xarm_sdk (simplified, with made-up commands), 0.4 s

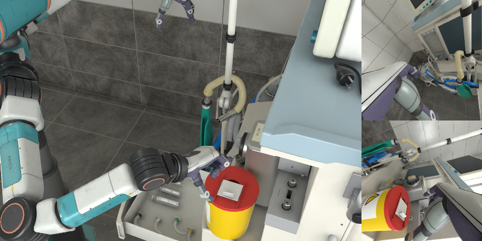R 436 -590 462, 55 -32 -77, 76 58 31, 65, tips 15 -10 122, 16 103 119, 6 37 87, -9 32 79, -19 33 71. L 534 -73 607, 0 0 -100, -100 0 0, 93, tips 15 10 122, 21 -103 119, 4 -105 123, -13 -106 119, -28 -101 98. Camera 106 -1135 1225, 28 68 -67, 92 -39 0
right.set_servo_cartesian([435.9, -589.8, 461.6, 158.3, 34.2, 114.7])
right.set_gripper_position(592)
right.move_thumb(14.9, -10.0, 122.0)
right.move_index(15.7, 103.2, 118.6)
right.move_middle(6.4, 36.5, 86.8)
right.move_ring(-8.7, 31.5, 78.5)
right.move_little(-18.5, 32.6, 70.6)
left.set_servo_cartesian([534.4, -73.3, 607.4, 180.0, 0.0, -90.0])
left.set_gripper_position(850)
left.move_thumb(15.0, 9.7, 122.0)
left.move_index(21.3, -103.4, 119.1)
left.move_middle(4.0, -104.9, 122.9)
left.move_ring(-12.6, -105.6, 119.4)
left.move_little(-28.4, -101.5, 98.4)

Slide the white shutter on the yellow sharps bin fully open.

right.set_servo_cartesian([441.2, -603.8, 431.4, 154.9, 42.9, 109.4])
right.set_gripper_position(424)
right.move_thumb(15.0, 4.6, 122.1)
right.move_index(14.8, 90.8, 122.5)
right.move_middle(6.2, 36.6, 87.4)
right.move_ring(-8.8, 31.5, 78.1)
right.move_little(-18.1, 32.7, 71.3)
left.set_servo_cartesian([534.5, -73.3, 607.3, 180.0, 0.0, -90.0])
